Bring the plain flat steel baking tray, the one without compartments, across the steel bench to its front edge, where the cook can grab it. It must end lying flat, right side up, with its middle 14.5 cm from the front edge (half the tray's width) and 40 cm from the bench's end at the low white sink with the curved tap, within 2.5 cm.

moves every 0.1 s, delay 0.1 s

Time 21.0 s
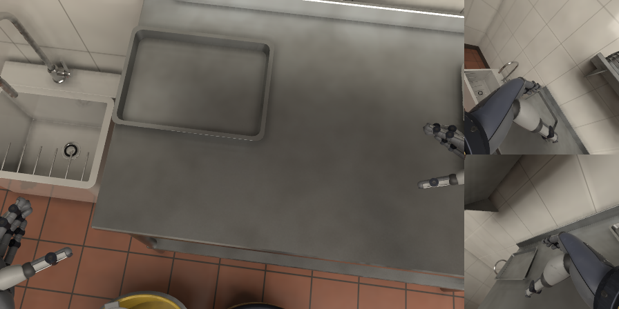C572 R598701316408530524522490597096t515488623i521606624m504606625r487607622l472604602e636731212 L426667276569513572573485433096t515512623i521394624m504394625r487393622l472396602e415735205

hold
R500497500 L500497500
R500491500e500491500 L500491500e500491500
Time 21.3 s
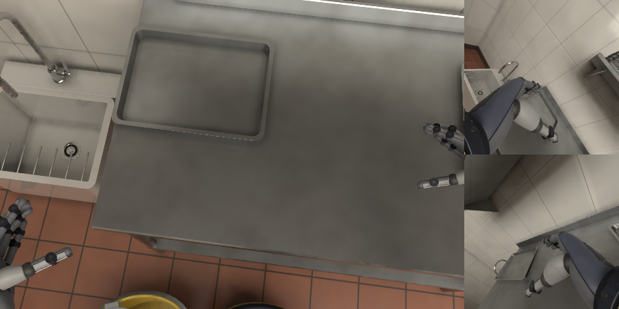C572 R598701316408530524523490597096t515488623i521606624m504606625r487607622l472604602e636731212 L426666276569513572573485433096t515512623i521394624m504394625r487393622l472396602e414735205

R500483500e500482500 L500483500e501483500
R500477499e500478500 L500477499e499477500
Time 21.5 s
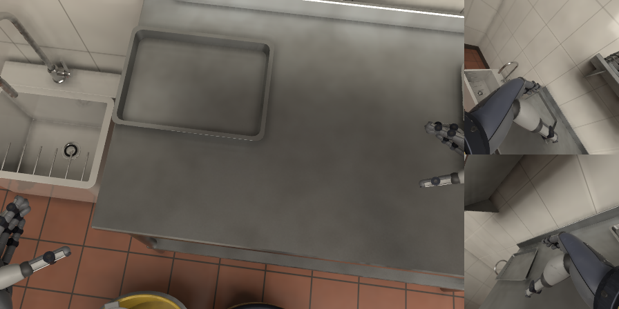C572 R598697316408530524522490597096t515488623i521606624m504606625r487607622l472604602e636727212 L426663277569513572573485433096t515512623i521394624m504394625r487393622l472396602e414731205

R500475499e501478501 L500475499e496476501
R500476500e501478501 L500477500e497477501
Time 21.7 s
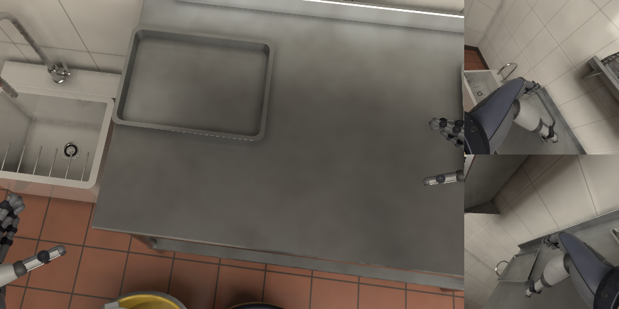C572 R598692316408530524523490597096t515488623i521606624m504606625r487607622l472604602e636722212 L426657276568513572573485433096t515512623i521394624m504394625r487393622l472396602e413726205

R500479501e500479501 L500479500e499479501
R500481500e500480500 L500481500e501481500
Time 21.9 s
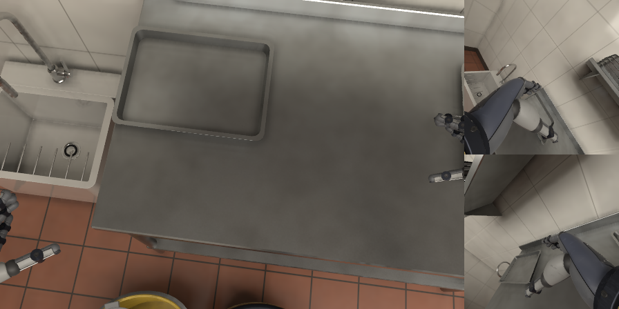C572 R597687316408530524522490597096t515488623i521606624m504606625r487607622l472604602e637718212 L426652276568513572573485433096t515512623i521394624m504394625r487393622l472396602e413721206

R500482500e499481499 L500482500e502482499
R501487500e498483497 L500487500e506486497
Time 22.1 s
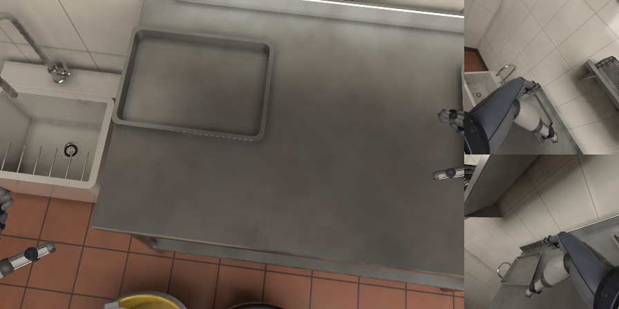C572 R597683316408530524522490597096t515488623i521606624m504606625r487607622l472604602e637713212 L426648276569513572573485433096t515512623i521394624m504394625r487393622l472396602e413717205

L500494500
hold
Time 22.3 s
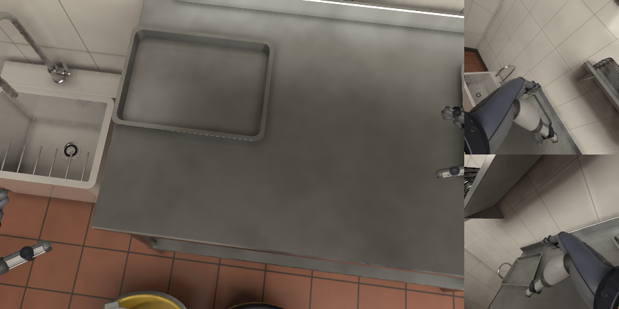C572 R598681316408530524522490597096t515488623i521606624m504606625r487607622l472604602e636711212 L426647276569513572573485433096t515512623i521394624m504394625r487393622l472396602e415715205

R499500500
hold
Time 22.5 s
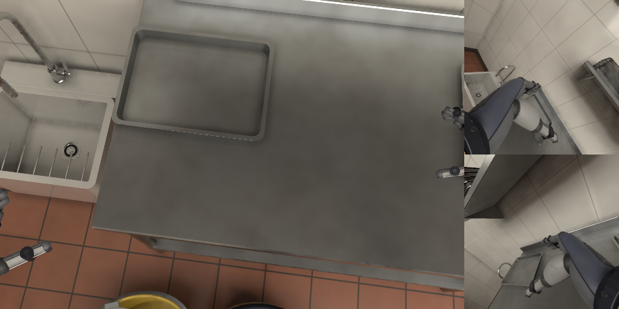C572 R598682316408530524522490597096t515488623i521606624m504606625r487607622l472604602e636711212 L426647276569513572573485433096t515512623i521394624m504394625r487393622l472396602e415715205

hold
L504504506500501502500t500495501i500504501m500505500r500505500l500503502
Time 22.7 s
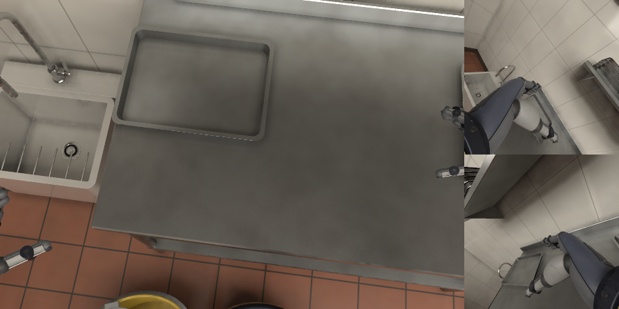C572 R597681316408530524522490597096t515488623i521606624m504606625r487607622l472604602e636711212 L426647276569513572573485433096t515512623i521394624m504394625r487393622l472396602e414715205

L508509516501501505500t500489501i500512501m500512500r500512500l500509505
L513515527501502508500t500489501i500512501m500512500r500512500
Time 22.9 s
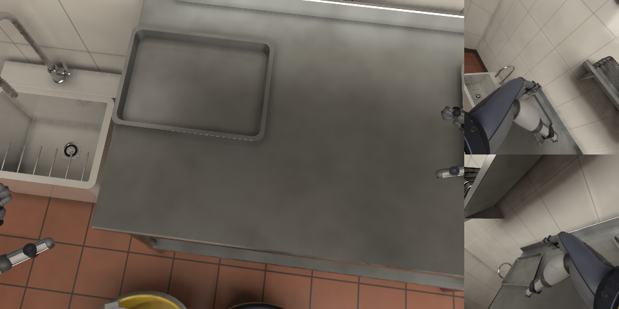C572 R597681316408530524522490597096t515488623i521606624m504606625r487607622l472604602e636711212 L427649280569515571573488432093t515507624i521400625m504399625r488398622l472399604e415716205

L517520535501502511500t500487500i500512500m500512500r500512500l501509504
L520523539501502513500t500488500i500511500m500512500r500512500l501509503
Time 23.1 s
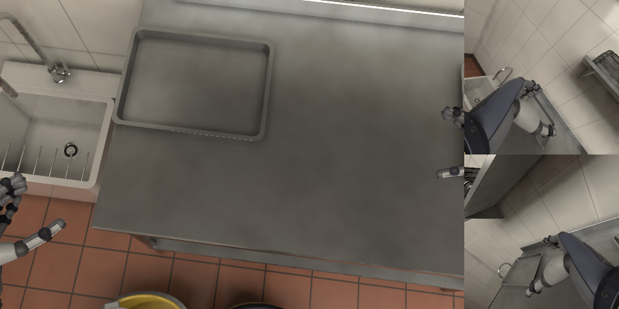C572 R598681316408530524523490597096t515488623i521606624m504606625r487607622l472604602e636711212 L431653287569520570572495431078t515500624i521408626m504406625r488406622l472405607e417717205

L522525540502503515500t500488500i500511500m500512500r500512500l501509502
L523527541502504517500t500487500i500511500m500512500r500512500l500512501
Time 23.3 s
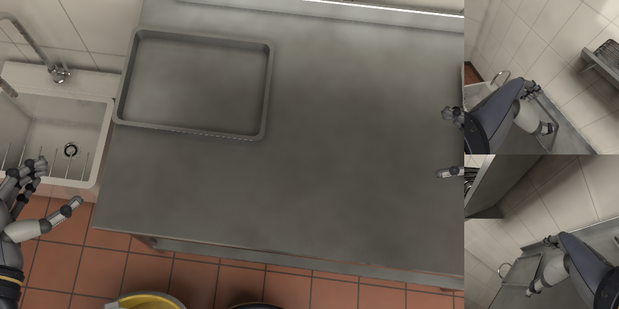C572 R598681316408530524523490597096t515488623i521606624m504606625r487607622l472604602e636711212 L436659296568527568570504429062t515492624i521415626m504414625r488414622l473411609e418718206

L523528540502504517500t500488500i500511500m500512500r500512500l500513500
L523528539502503518500t500490500i500512500m500512500r500512500l500512500
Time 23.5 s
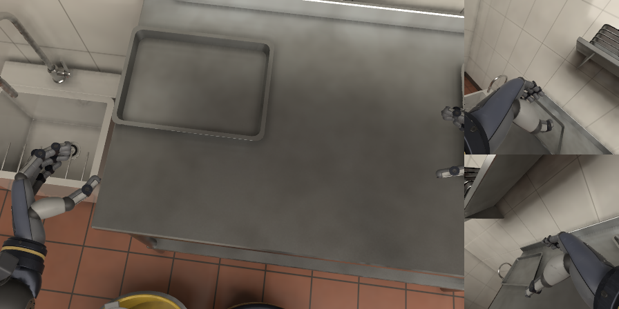C572 R597681316408530524523490597096t515488623i521606624m504606625r487607622l472604602e636711212 L441666305566535567567514427048t515485624i521421626m504421625r488421622l473419609e418718208

L524529538502503518500t500492500i500506500m500505500r500505500l500505500
L524529537502504518500t500498500i500505500m500505500r500505500l500504500
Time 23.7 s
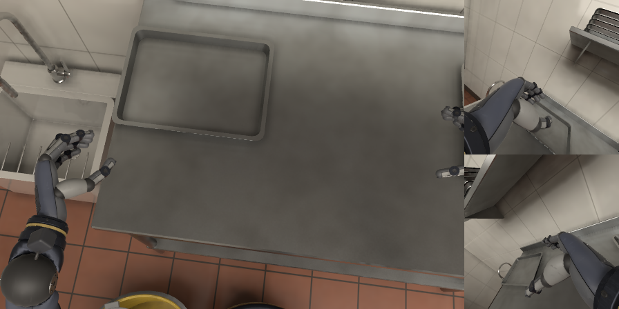C572 R597681316408530524523490597096t515488623i521606624m504606625r487607622l472604602e636711212 L447672313562543566562524425037t515479624i521428626m504428625r488428622l473425609e418718210

L524530535503504518500t500497500m500502500r500502500
L524531532503504519500t500499500i500503500
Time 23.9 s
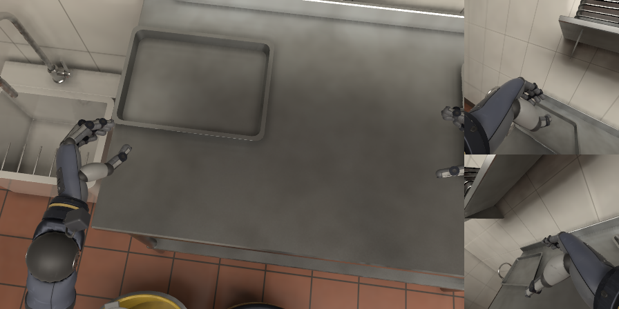C572 R598681316408530524523490597096t515488623i521606624m504606625r487607622l472604602e636711212 L452679321558550564556533424034t515478624i521429626m504429625r488429622l473426609e418718214

L525532531502503519500t500492498i500505499m500503499
L525532529502503518500t500499500i500500499m500501500
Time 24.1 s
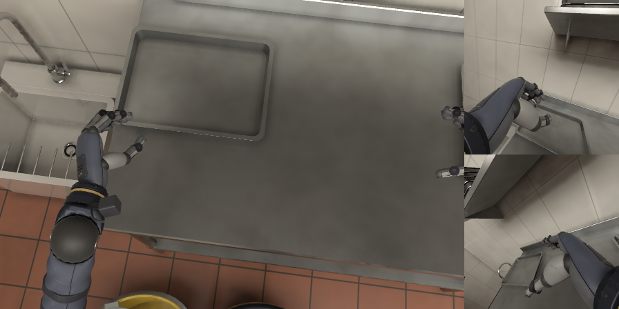C572 R597681316408530524523490597096t515488623i521606624m504606625r487607622l472604602e636711212 L457686327552557564548542423031t515476624i521431625m504430625r488429622l473427609e420718217

L526534527502504518500i500499500
L527536525502504518500
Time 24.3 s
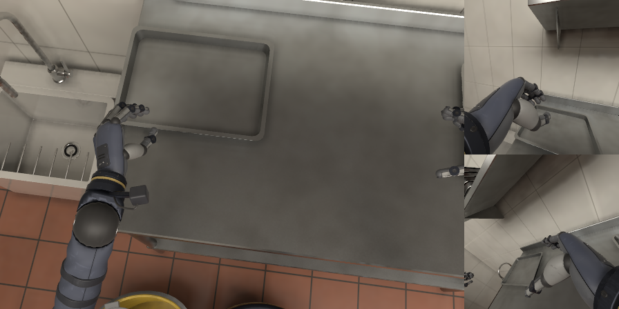C572 R598681316408530524523490597096t515488623i521606624m504606625r487607622l472604602e636711212 L463694333546562563539549422029t515475624i521431625m504431625r488429622l473427609e423719221

L528538523502504518500m500499500
L529540519502504518500
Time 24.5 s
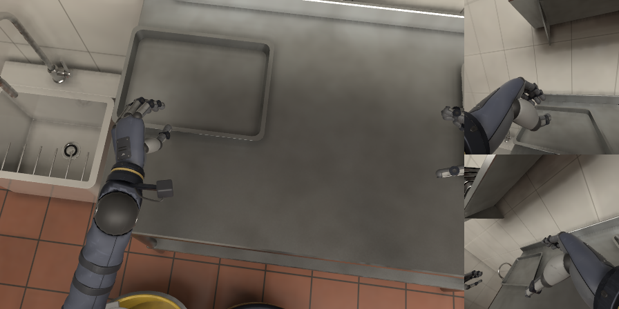C572 R597681316408530524523490597096t515488623i521606624m504606625r487607622l472604602e636711212 L469703338539567563530555422031t515476624i521430625m504431625r488429622l473427609e426721224

L530542516502504518500
L530543512503504518500
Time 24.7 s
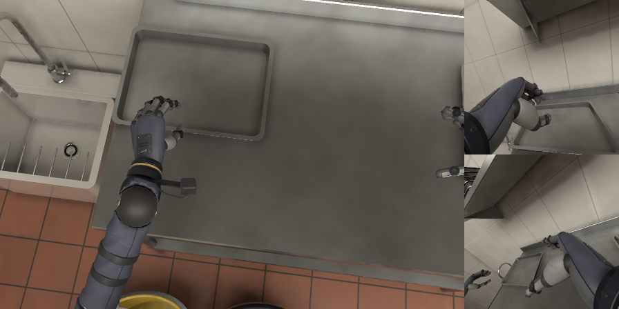C572 R597681316408530524523490597096t515488623i521606624m504606625r487607622l472604602e636711212 L475712342532571563519560422031t515476624i521430625m504430625r488429622l473427609e431723226

L530545508503504517500
L530546503502503516500
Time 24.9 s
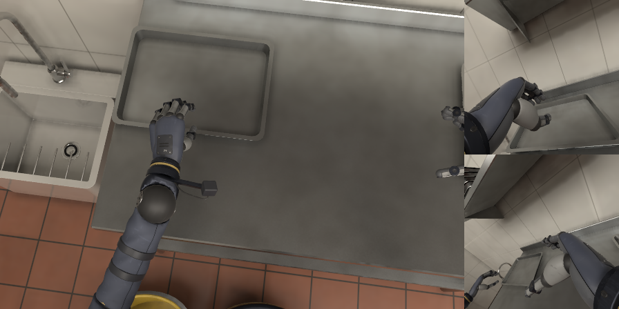C572 R598681316408530524523490597096t515488623i521606624m504606625r487607622l472604602e636711212 L481722344524573564508564423031t515476624i521430625m504430625r488429622l473427609e436726226

L530545500501503515500
L530544500501503514500e528511496
